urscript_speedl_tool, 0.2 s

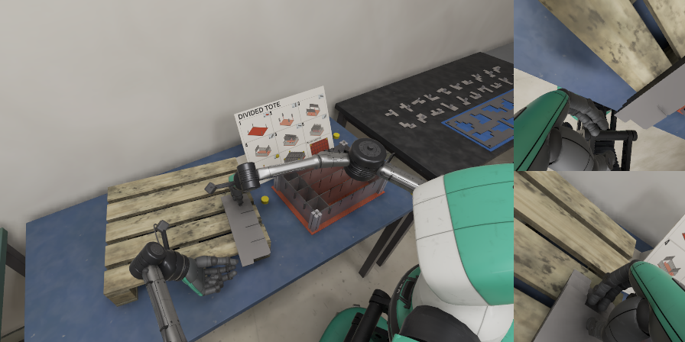R -67 733 572, 3 100 -6, -31 7 95, 14, tips 14 32 124, 24 61 126, 6 61 125, -10 40 66, -21 39 60. L -70 695 320, 96 17 22, 16 -98 7, 27, tips 15 -26 124, 24 -68 125, 6 -68 125, -10 -40 66, -21 -39 59. Base. Camera 858, 0 72 69, 100 1 0

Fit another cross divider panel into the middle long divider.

speedl(in_tool([-0.002, -0.073, 0.007, 0.01, -0.01, 0.00]), a=5) # right
rq_move(219) # right
set_thumb([0.000, 0.000, 0.000]) # right
set_index([0.000, 0.000, 0.000]) # right
set_middle([0.000, 0.000, 0.000]) # right
set_ring([0.000, 0.000, 0.000]) # right
set_little([0.000, 0.000, 0.000]) # right
speedl(in_tool([-0.020, -0.058, 0.015, -0.45, -0.10, 0.09]), a=5) # left
rq_move(183) # left
set_thumb([0.000, 0.000, 0.000]) # left
set_index([0.000, 0.000, 0.000]) # left
set_middle([0.000, 0.000, 0.000]) # left
set_ring([0.000, 0.000, 0.000]) # left
set_little([0.000, 0.000, 0.000]) # left
set_base([0.000, 0.000, 0.00])
